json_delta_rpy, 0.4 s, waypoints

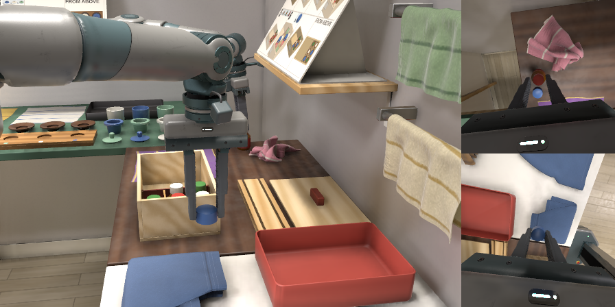R 571 -420 163, 0 0 -100, -100 1 0, 36. L 796 307 83, 14 0 -99, 0 -100 0, 41. Base. Camera 476 -1122 532, 18 92 -35, 98 -19 0

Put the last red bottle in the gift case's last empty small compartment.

{"right": {"position": {"x": -0.2, "y": -0.1, "z": 0.1}, "rotation": {"roll": -0.1, "pitch": 0.0, "yaw": 0.0}, "grip": 0.24}, "left": {"position": {"x": 1.6, "y": -0.4, "z": -5.6}, "rotation": {"roll": -0.1, "pitch": -0.1, "yaw": 0.0}}}
